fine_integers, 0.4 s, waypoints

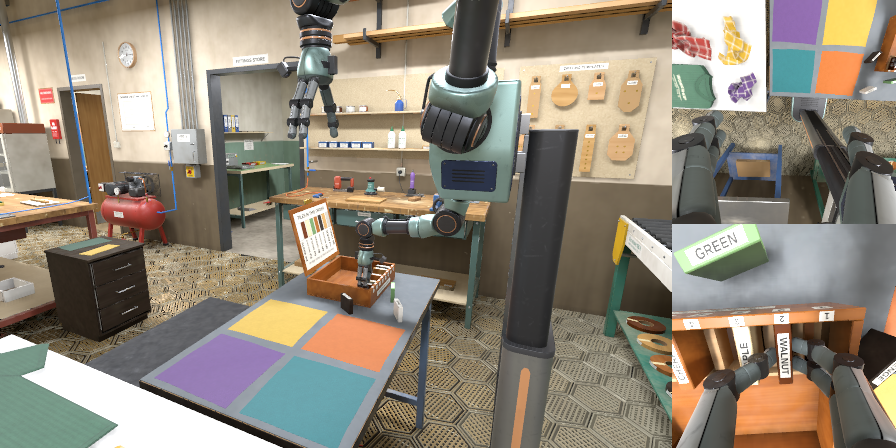R 455 -313 865, 0 2 -100, 0 100 2, 11, tips 0 -14 145, 12 14 146, -12 14 146. L 315 327 1462, 0 0 -100, 0 -100 0, 126, tips 0 75 145, 12 -74 147, -12 -74 147. Base. Camera -45 986 1458, 42 -87 -24, -90 -44 0
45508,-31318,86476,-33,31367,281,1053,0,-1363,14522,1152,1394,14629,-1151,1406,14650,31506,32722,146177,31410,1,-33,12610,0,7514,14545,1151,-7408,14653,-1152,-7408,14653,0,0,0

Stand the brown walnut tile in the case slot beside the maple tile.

45456,-31303,86472,-35,31367,279,1402,0,-1653,14541,1151,1635,14649,-1151,1645,14678,31463,32721,146186,31421,1,-16,12610,0,7515,14544,1152,-7410,14652,-1152,-7410,14652,-12,3,0
